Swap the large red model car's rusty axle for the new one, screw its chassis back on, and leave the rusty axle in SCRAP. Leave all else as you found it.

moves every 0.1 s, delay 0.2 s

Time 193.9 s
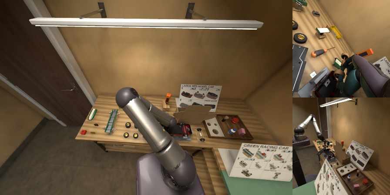C546 R535692364516599504474500597002t518534606i519558608m506545563r490542556l478541551e479577328

R471508554506479490500e485522498
R472509554506479490500e488525502
R472510554506479491500e489528504
R473510554507479491500
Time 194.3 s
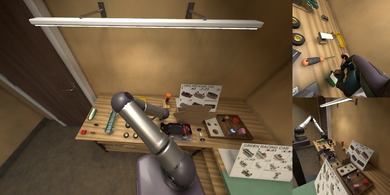C546 R526693383526596514451500587002t518534606i519558608m506545563r490542556l478541551e474581325

R473510554508479492500
R474509554509479492500
R475509554509479493500e501533513
R475510554509479493500e503535514
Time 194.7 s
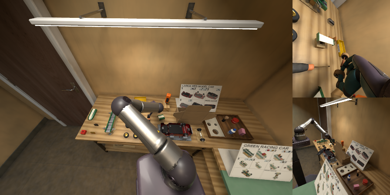C546 R517697402531591528432501573002t518534606i519558608m506545563r490542556l478541551e471590327

R475511553509479494500e507535516
R475512553510479495500e511537518
R476513553511479496500e515537519
R477514553511479496500e520540522
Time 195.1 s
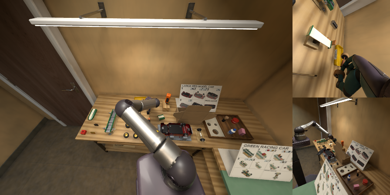C546 R508700421529585544416501554002t518534606i519558608m506545563r490542556l478541551e472601331

R478516553511479496500
R478518551511480497500
R481519545510482498500
R485517535509485499500
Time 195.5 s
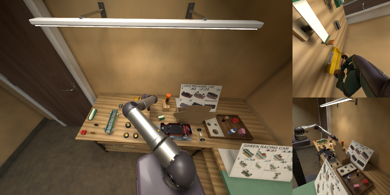C546 R499706440521578559405501532002t518534606i519558608m506545563r490542556l478541551e478614338

R491512523506489500500
R496507512
hold
hold
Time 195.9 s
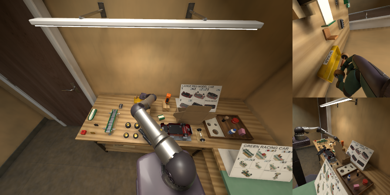C546 R494711452512572569401501516002t518534606i519558608m506545563r490542556l478541551e488625344

hold
Rt501506498i502491495l500501500
hold
hold
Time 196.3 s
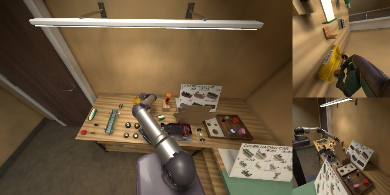C546 R494712453511571569401500515002t518534606i519558608m506545563r490542556l478541551e490627345

hold
hold
R501498499
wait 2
R499500500497498501500
R496503500493496501500
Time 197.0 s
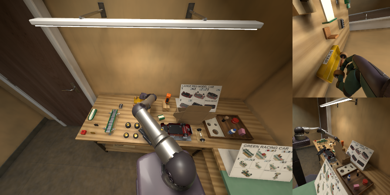C546 R494712453511571569401500515002t518534606i520558608m506545563r490542556l478542551e490627345

R495507501489495501500
R495511501488494501500
R498515500491496501500
R500518499
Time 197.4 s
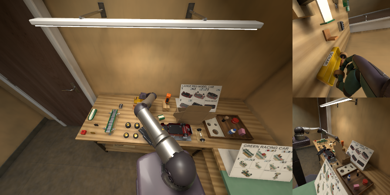C546 R492713453507577564401500511002t518534606i520558608m506545563r490542556l478542551e493628346

R500519498498499501500
R501517498
R501511499
hold
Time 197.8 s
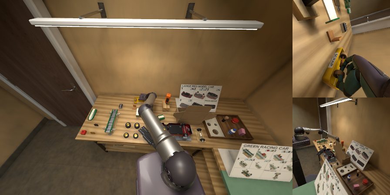C546 R491719453505581559400500508002t518534606i520558608m506545563r490542556l478542551e499633348

hold
hold
R501501499t501505497i500494496
R501502499t501502499i500498499
R501502499t500499500i500501500
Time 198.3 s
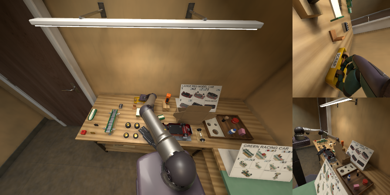C546 R491722453505581559400500508003t518533607i520557608m506545563r490542556l478542551e501635348

Rt500496501i501503500
Rt499494501i500505500
Rt499491501i499511500m500499505r500499502l501498502
Rt499495500i498508500m500498507r500498506l500499502
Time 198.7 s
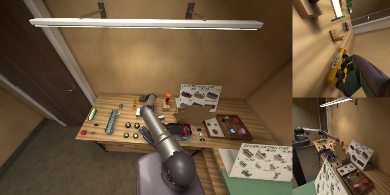C546 R491723453505581559400500508005t519532607i520559608m506545563r490542556l478542551e501636349

R501497499t499497499i497505500m500498508r500500505l501498505
R501489499m500500506r500499503l500499503
R502479497500501500500t500500499m500501504r500500502
R506470490498504500500t500501500m500501503r500500502l500500502e475476493
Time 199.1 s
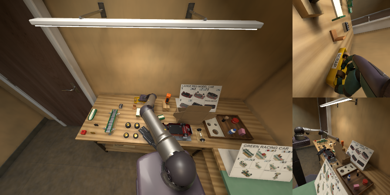C546 R491723453505581559400500508016t517525607i518568608m506543569r490541561l478540554e501636349

R513465480497508500500r500500502
R521464466495511501500r500500502
R528464456494514501500r500500502l500500502
R533467449494515501500r500500502
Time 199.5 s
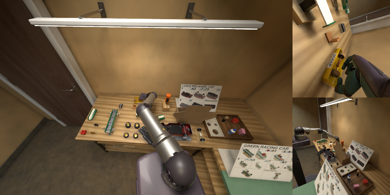C546 R493715450507582557401500512015t517525606i517568608m506544574r490541563l478540557e494628347

R535470446493516501500e470459479
R536472445493516502500r500499501l501500501e476465481
R537473446493516502500
R539474446494516502500
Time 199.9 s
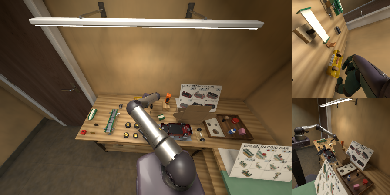C546 R503703435514585551404500528015t517526606i517568608m506544574r490541566l478539559e482613341

R539475447494516502500
R540475447494516503500e495469488
R541475447493516503500e498471490
R542476447493516504500e501473492
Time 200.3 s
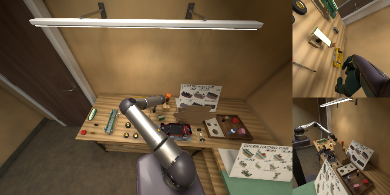C546 R515695417520589542411500545015t517526606i517568608m506544574r490540566l479539559e476602335

R543476448494515504500
R543478448494515504500
R545478449495516504500
R546480449495516504500e514479503
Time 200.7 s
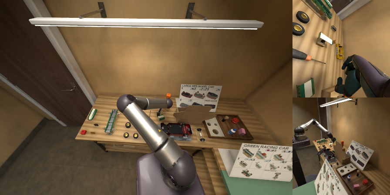C546 R528687399523592531420499560015t517526606i517568608m506544574r490540566l479539559e476592332

R547481450495516504500e519483507
R549483451495516505500e523486512
R551485453495516505500e529488516
R553490454496516505500e536492521
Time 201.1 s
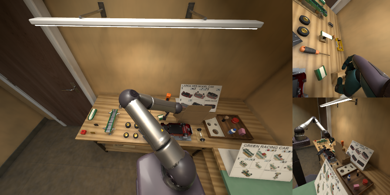C546 R541680384524594524431499572015t517526606i517568608m506544574r490540566l479539559e481584333

R556494457496515505500e543497526
R558501460496515505500e551504530
R560506463496515506500e559510532
R561513466497516506500e564516532
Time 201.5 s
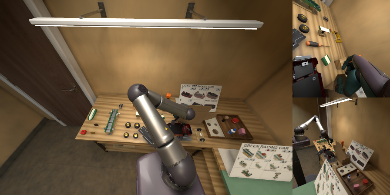C546 R560676366521597514447499585015t517526606i517568608m506544574r490540566l479539559e492581339

R561518469497516506500e568521529
R561523471498516506500e571525525
R560527472498515506500e573527519
R559530473498515506500e572529513
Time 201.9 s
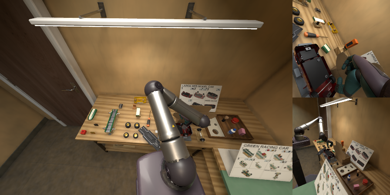C546 R579679354516598507463500593015t517526606i517568608m506544574r490540566l479539559e513585350

R558531474499515506500e571529507
R557532473499516505500e567531502
R556533473499516505500
R555533473499515505500
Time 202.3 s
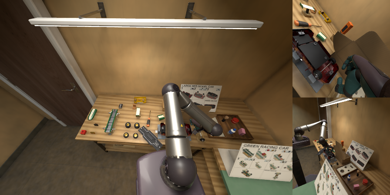C546 R599689345510600502480500598015t517526606i517568608m506544574r490540566l479539559e537595355

R553532475500515505500
R544527479500512505500
R532521484500510503500
R518512490
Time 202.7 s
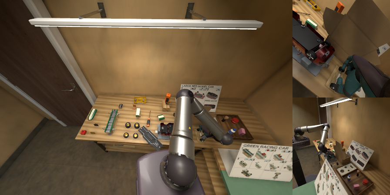C546 R617701336503600500498500600015t517526606i517568608m506544574r490540566l479539559e559605352

R508505495500503500500
hold
hold
hold
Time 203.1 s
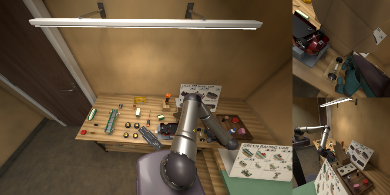C546 R625706332500600500507500600015t517526606i517568608m506544574r490540566l479539559e568609349

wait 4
R498499499
Re498502501
hold
hold
hold
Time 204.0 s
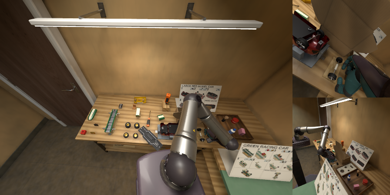C546 R625706332500600500507500600015t517526606i517568608m506544574r490540566l479539559e568609349

R499507499
R499515500
R499523501
R499528501500499500500
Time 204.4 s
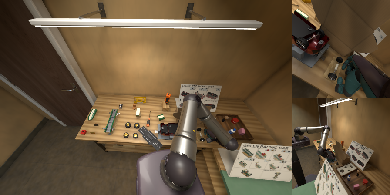C546 R625707332500600500507500600015t517526606i517568608m506544574r490540566l479539559e568610350

R499532500
R499533499e507525496
R499524499e503519498
hold
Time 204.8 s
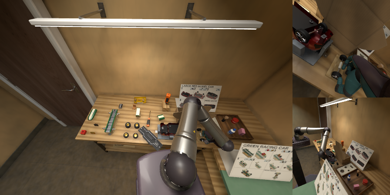C546 R625717333500600499506501600015t517526606i517568608m506544574r490540566l479539559e570615349

hold
hold
hold
Rt500505500i500495500
hold
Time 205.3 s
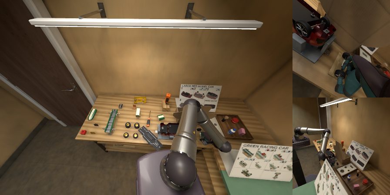C546 R625722333500600500506500600015t517526606i517568608m506544574r490540566l479539559e570620348

Ri501495500
Ri501495500
Ri501495500
Rt500497500i500495500
